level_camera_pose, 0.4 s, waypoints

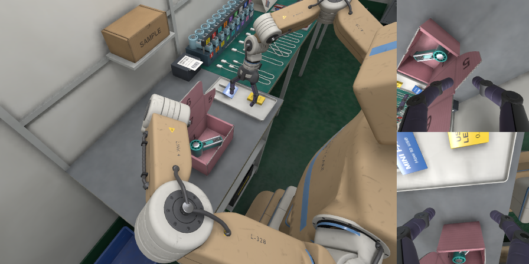R 135 731 692, -15 98 -15, 72 0 -70, 90, tips 0 -54 146, 0 53 147. L -134 612 410, -8 91 40, -98 1 -21, 30, tips 0 23 146, 0 -23 147. Base. Camera 1644, -6 81 58, 100 7 0
R534683423485598485572500430090t500500500i500500500 L467653353492591540402501479030t500500500i500500500 B500500500

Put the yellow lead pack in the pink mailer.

R554691442488598483582500443090t500499500
